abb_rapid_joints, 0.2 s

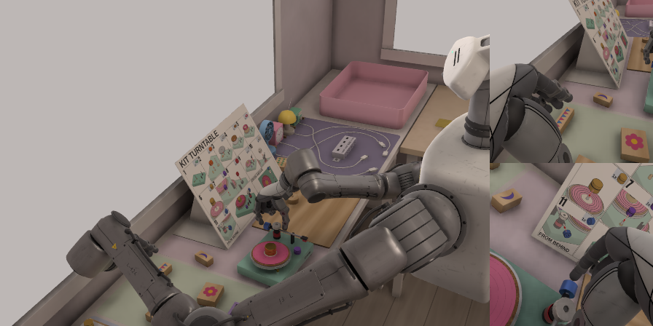R joints 32 24 -46 110 15 -92 54, 604 -87 80, -8 -1 -100, 99 8 -9, 39, tips 12 14 134, 17 89 136, 7 47 80, -11 43 71. L joints 40 49 -18 77 98 -78 -18, 676 314 166, -29 -42 -86, -74 67 -8, 104, tips 9 10 133, 25 -112 135, 7 -113 135, -11 -113 131. Torso joints 738. Base. Camera -202 1037 1114, 53 -67 -51, -80 -60 -5
T_ROB_R: MoveAbsJ [32.1,24.0,-45.8,110.2,14.9,-91.6,54.3], vmax, fine, tool0;
T_ROB_R: g_MoveTo 38.6;
T_ROB_R: Set_thumb [12.5,13.5,134.0];
T_ROB_R: Set_index [16.6,89.2,135.6];
T_ROB_R: Set_middle [6.7,47.4,79.9];
T_ROB_R: Set_ring [-11.0,43.4,71.0];
T_ROB_L: MoveAbsJ [39.6,48.6,-18.3,77.3,98.1,-78.4,-17.5], vmax, fine, tool0;
T_ROB_L: g_MoveTo 103.7;
T_ROB_L: Set_thumb [8.8,9.9,133.1];
T_ROB_L: Set_index [24.9,-112.5,134.8];
T_ROB_L: Set_middle [6.5,-112.6,135.3];
T_ROB_L: Set_ring [-11.4,-113.3,131.3];
Set_torso [737.6];
Set_base [0.0,0.0,0.0];

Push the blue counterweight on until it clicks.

T_ROB_R: g_MoveTo 31.0;
T_ROB_R: Set_thumb [13.4,19.0,134.1];
T_ROB_R: Set_index [16.6,84.3,135.6];
T_ROB_R: Set_middle [6.7,47.4,80.0];
T_ROB_R: Set_ring [-11.0,43.2,70.8];
Set_base [0.0,-0.1,0.0];
